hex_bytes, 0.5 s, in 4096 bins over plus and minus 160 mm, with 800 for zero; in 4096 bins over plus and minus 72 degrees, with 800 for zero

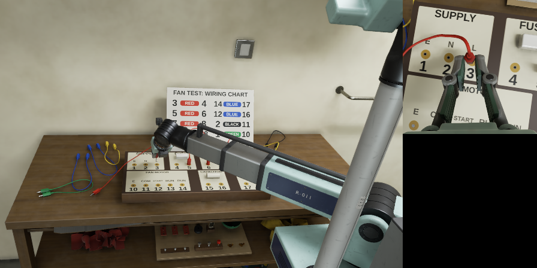R -110 774 1195, -19 79 58, 95 0 32, 14. Base. Camera 884, 4 49 87, 100 -9 0

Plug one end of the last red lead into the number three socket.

7F9805807800800800FFF800800800
